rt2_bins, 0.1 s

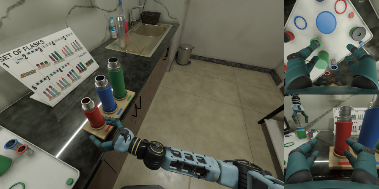R 339 153 937, 43 90 0, 90 -43 0, 69, tips 19 -42 131, 19 43 132, -19 42 131, -19 -43 132. L 250 634 983, 1 -1 -100, 95 32 0, 73, tips 19 45 131, 19 -44 131, -19 -44 131, -19 44 131. Base. Camera 130 0 1367, 68 -2 -74, -3 -100 0

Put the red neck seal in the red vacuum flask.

0 128 128 128 128 128 128 98 128 128 128 128 128 128 128 128 128 128 128 128 120 139 122 128 128 128 90 128 128 128 128 128 128 128 128 128 128 128 128 128 128 128
